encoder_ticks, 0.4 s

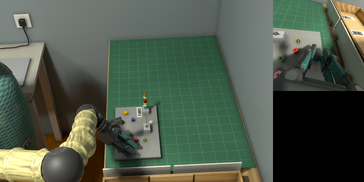R joints 114 8 67 130 55 83 124, 574 149 44, 72 5 -70, 7 -100 0, 25. Torso joints 493. Camera 993 -807 1315, -27 69 -67, 94 33 -4
3345,2142,2813,3522,2675,2991,3464,25,493

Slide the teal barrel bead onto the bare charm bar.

3345,2143,2813,3521,2675,2990,3463,11,493
